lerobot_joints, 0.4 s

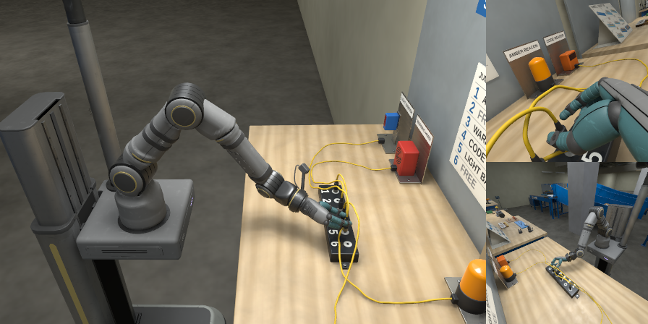R joints 9 34 10 114 40 -48 46, 620 -71 77, 89 17 -42, 21 -98 5, 11, tips 13 22 105, 13 56 106, 6 37 62. Torso joints 524. Base. Camera 416 -850 773, -6 83 -55, 100 4 -4
{"j1.pos": 9.5, "j2.pos": 33.8, "j3.pos": 10.4, "j4.pos": 114.4, "j5.pos": 39.6, "j6.pos": -47.8, "j7.pos": 46.1, "grip.pos": 14, "thumb_x.pos": 13.1, "thumb_y.pos": 22.4, "thumb_z.pos": 104.7, "index_x.pos": 13.1, "index_y.pos": 55.9, "index_z.pos": 105.8, "middle_x.pos": 5.5, "middle_y.pos": 36.5, "middle_z.pos": 61.9, "t1.pos": 523.8, "forward.pos": 0.0, "left.pos": 0.0, "turn_left.pos": 0.0}

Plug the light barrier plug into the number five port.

{"j1.pos": 9.4, "j2.pos": 33.8, "j3.pos": 10.4, "j4.pos": 114.4, "j5.pos": 39.6, "j6.pos": -47.9, "j7.pos": 46.1, "grip.pos": 0, "thumb_x.pos": 13.0, "thumb_y.pos": 29.8, "thumb_z.pos": 104.7, "index_x.pos": 14.1, "index_y.pos": 45.9, "index_z.pos": 106.0, "middle_x.pos": 5.5, "middle_y.pos": 36.6, "middle_z.pos": 61.6, "t1.pos": 523.8, "forward.pos": -0.2, "left.pos": -0.1, "turn_left.pos": 0.0}
